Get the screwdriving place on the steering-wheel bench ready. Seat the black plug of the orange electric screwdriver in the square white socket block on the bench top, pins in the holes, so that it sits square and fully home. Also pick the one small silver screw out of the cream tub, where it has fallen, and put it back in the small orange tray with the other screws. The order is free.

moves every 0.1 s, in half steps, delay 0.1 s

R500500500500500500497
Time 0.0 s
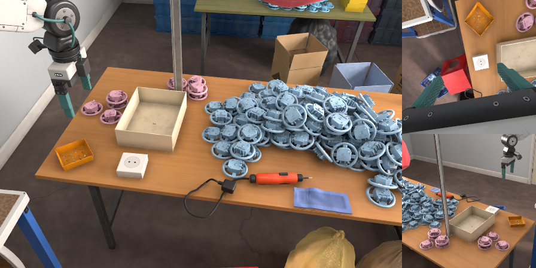C542 R423637429500600500511500599110

R510506499
R529514494500500500489
R555526490500502500500
R581538486500502500492
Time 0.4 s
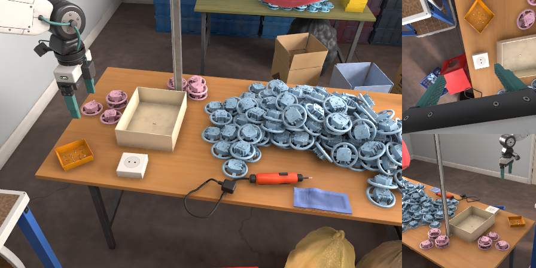C542 R427639428500600500511500599099

R600550482500502500500
R608554480500502500492
R610554480
R610554480500502498492
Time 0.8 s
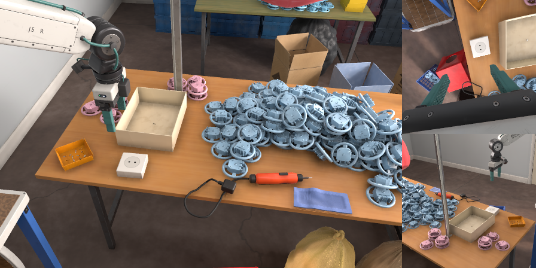C542 R450650424499600500512500599083

R610552480
R610554482500502498492
R610554482
R610554480500502498491
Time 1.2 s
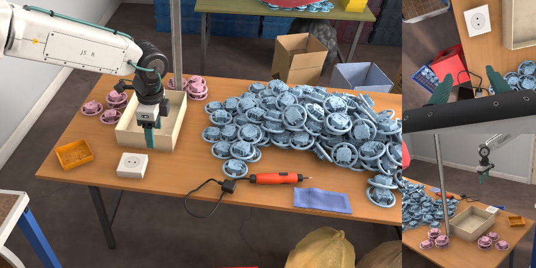C542 R474662420500600500514500599067

R610554480500504498500
R610556482500504500494
R608558482
R606562482500502498500
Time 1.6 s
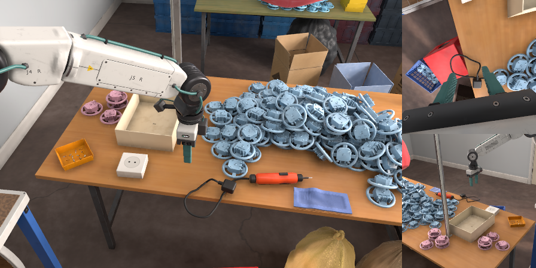C542 R498674416499600500516500599052

R602562482
R596562483
R577554488
R551538492
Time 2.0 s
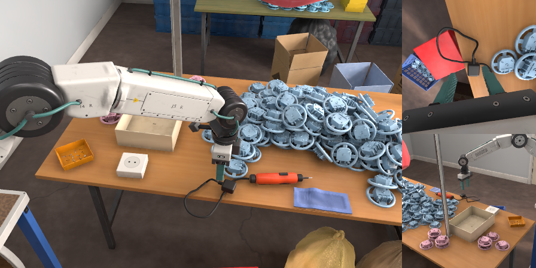C542 R520688413499600500517500599052

R526520496500502498500
R510508499
hold
hold
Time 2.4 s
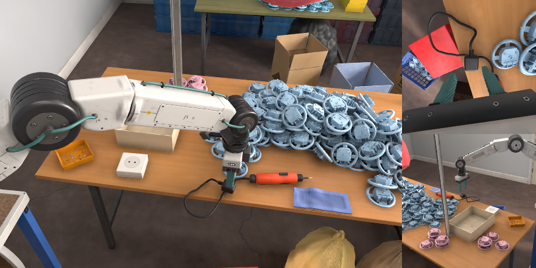C542 R525692412500600500518500598052

R498500502500502500500
R498506504500510500500
R498516506500520500500
R495524508500528500500
R495530508500528500500
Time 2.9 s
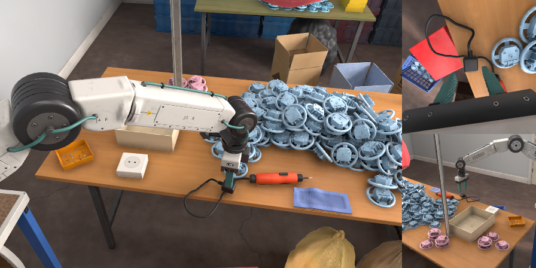C542 R525694413500600500526500597052

R498536506500518500500
R498540504
R498538502
R500532500
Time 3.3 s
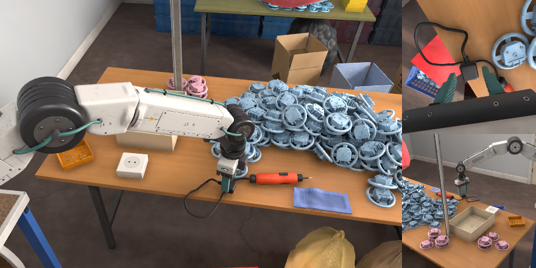C542 R524702414500600500539500592052

R500518500
hold
hold
R500500500
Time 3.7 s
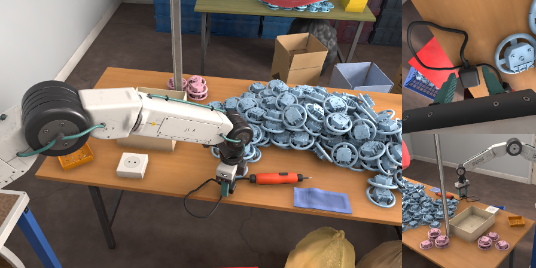C542 R524706414500600500539500592052

R500500500500500500460
R500500500500500500460
R500500500500500500460
hold
hold
R500498500500500500465
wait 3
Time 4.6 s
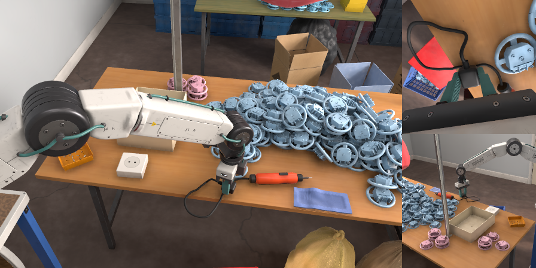C542 R524706414500600500539500592035

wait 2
R500478500
R496456500500498500500
R482440505500488500500
R463442511500476498500
R440460521502458498500
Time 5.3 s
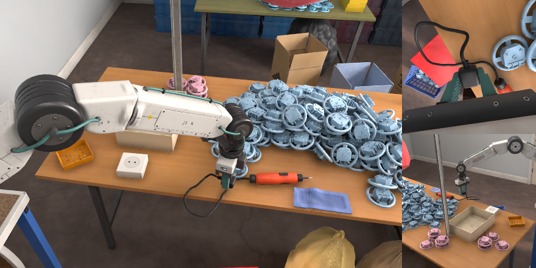C542 R523698414500600500535500594035

R420486526502442498500
R409500529502436496500
R407500529502436496500
R407500529502436498500
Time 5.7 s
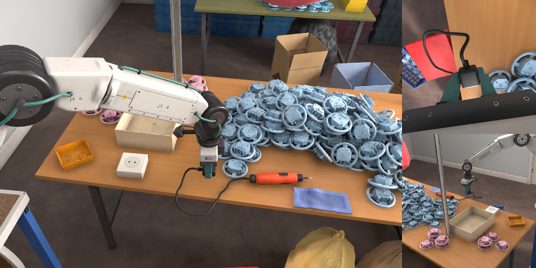C542 R506694420503600502496498600035

R407498529502438498500
R407498529502436496500
R407500529502436496500
R407500529502436498500
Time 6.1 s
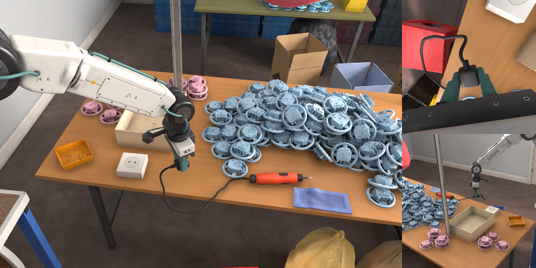C542 R486694426504600506449497586035

R407500529502436498500
R407500529502438496500
R409500529502438496500
R416500528502438498500
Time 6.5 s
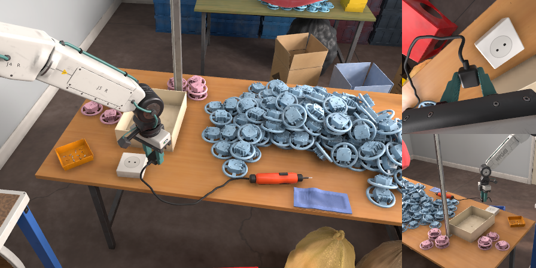C542 R465694432503600509414498551035

R424502524502444498500
R446506518500462498500
R467510509500482500500
R486506503500494500500
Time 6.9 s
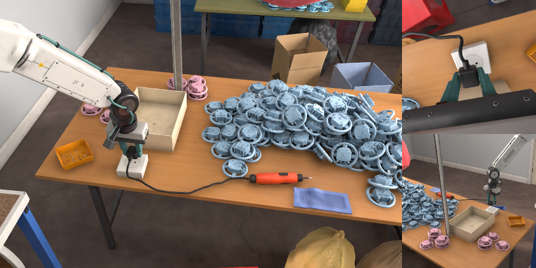C542 R449695437502599511401500514035

hold
hold
hold
R500504500494500502500
R500506500488500503500
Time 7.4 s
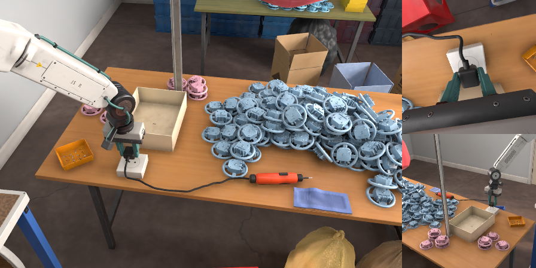C542 R447696438501599511401500511035

R502508500486500503500
R502508500488500501500
R502510500492500499500
R500514500
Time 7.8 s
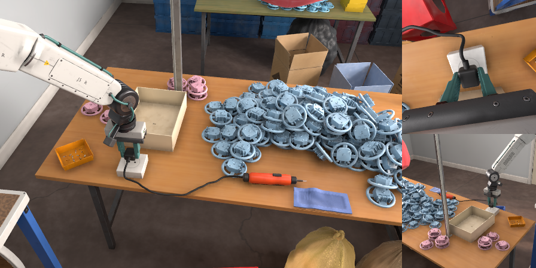C542 R448697438500600502401500510035

R498518500
R498520500
R500524498
R500530498
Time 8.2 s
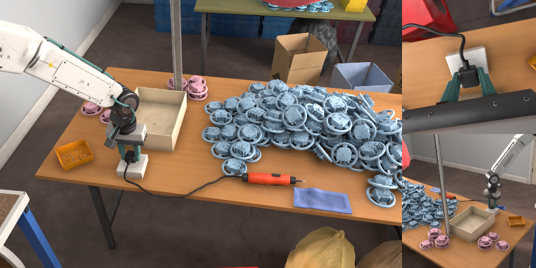C542 R448701438500600500401500510035

R500532498
R500536498
R500540498
R500540498
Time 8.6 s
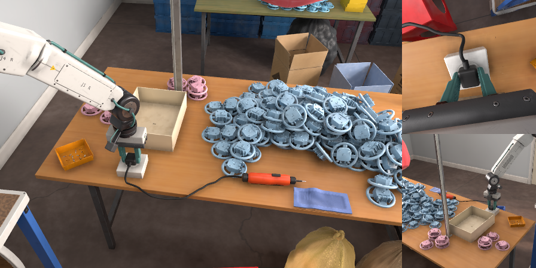C542 R448703438500600501401500510035

R500540498
hold
hold
R500526498
R500514498
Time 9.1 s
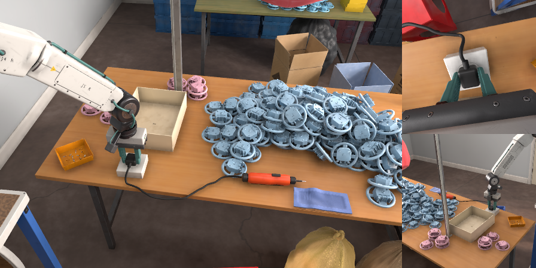C542 R448704438500600502401500510035

R500506498
R500498500
R500496500
hold
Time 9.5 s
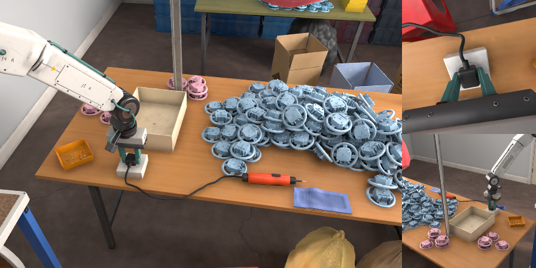C542 R448704438500600501401500510035

hold
R500500500500500500500
hold
hold
hold
R500500500500500500513
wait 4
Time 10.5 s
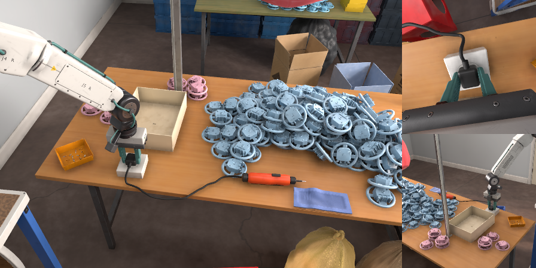C542 R448704438500600501401500510040

hold
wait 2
R500474498
R500448502498502500500
R504432520498512500500
